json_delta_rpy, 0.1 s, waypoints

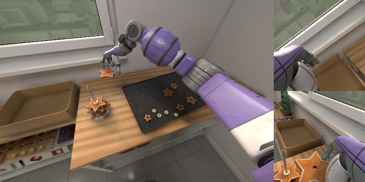R 541 78 233, -32 26 -91, 63 77 0, 33, tips 16 14 111, 15 79 111, 6 45 63, -10 43 55. L 441 447 345, 0 0 -100, -99 -17 0, 96, tips 15 12 123, 21 -106 124, 4 -106 125, -13 -107 122. Base. Camera 142 -10 508, 68 -9 -73, -13 -99 0

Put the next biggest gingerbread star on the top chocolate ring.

{"right": {"position": {"x": -14.2, "y": 46.2, "z": 2.1}, "rotation": {"roll": 0.3, "pitch": -0.6, "yaw": 9.0}, "grip": 0.19, "thumb": {"thumb_x": 1.0, "thumb_y": 9.0, "thumb_z": -1.8}, "index": {"index_x": 0.9, "index_y": -8.6, "index_z": -1.5}, "middle": {"middle_x": 0.0, "middle_y": 0.1, "middle_z": 0.0}, "ring": {"ring_x": 0.0, "ring_y": 0.0, "ring_z": -0.1}}, "left": {"position": {"x": -0.5, "y": 0.3, "z": -0.1}, "rotation": {"roll": -0.1, "pitch": 0.0, "yaw": 0.0}}, "base": {"forward": -0.4, "left": -0.2, "turn_left": 0.0}}
